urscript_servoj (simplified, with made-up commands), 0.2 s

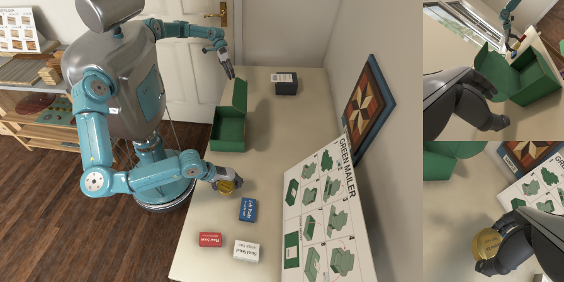R joints 39 55 -33 100 57 -59 6, 546 -324 803, 0 0 -100, 93 38 -1, 61, tips 15 10 124, 22 85 125, 4 85 125. L joints 20 68 -13 123 95 -43 -42, 466 237 917, 34 -25 -91, -37 85 -37, 46, tips 15 -16 125, 21 -78 125, 4 -78 126. Torso joints 240. Base. Camera 665 -751 1561, -22 63 -74, 97 23 -10
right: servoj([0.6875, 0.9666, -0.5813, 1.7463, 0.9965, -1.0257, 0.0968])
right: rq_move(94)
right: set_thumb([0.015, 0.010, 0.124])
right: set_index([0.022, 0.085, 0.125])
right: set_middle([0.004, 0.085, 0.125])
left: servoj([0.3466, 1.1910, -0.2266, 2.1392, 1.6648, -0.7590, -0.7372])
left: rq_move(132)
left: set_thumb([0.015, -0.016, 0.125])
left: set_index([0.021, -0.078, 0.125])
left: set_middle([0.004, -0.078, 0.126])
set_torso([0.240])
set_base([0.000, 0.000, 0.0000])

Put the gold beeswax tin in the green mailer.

right: servoj([0.7240, 0.9872, -0.5624, 1.8729, 0.9732, -1.1335, 0.2206])
right: rq_move(134)
right: set_thumb([0.016, 0.036, 0.120])
right: set_index([0.021, 0.067, 0.123])
right: set_middle([0.004, 0.076, 0.124])
left: set_thumb([0.016, -0.016, 0.125])
left: set_index([0.021, -0.077, 0.126])
set_base([0.000, 0.000, 0.0002])
